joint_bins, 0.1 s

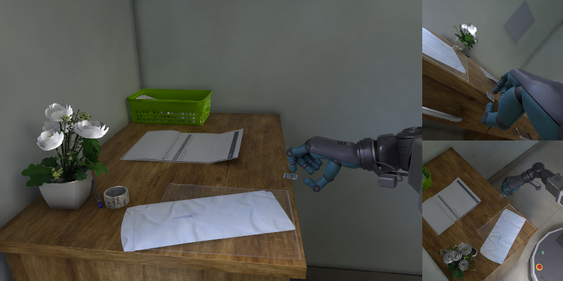R joints 97 80 66 76 -78 -97, 183 -582 750, 58 -18 -80, 76 -24 60, 9, tips 18 27 104, 18 65 105, 7 36 87, -9 31 78, -18 32 70. Torso joints 436. Camera 269 68 1082, 14 -92 -36, -99 -14 -2

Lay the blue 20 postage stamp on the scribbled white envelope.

128 126 130 133 127 125 16 128 128 128 128 128 128 128 128 128 128 128 128 128 128 128 128
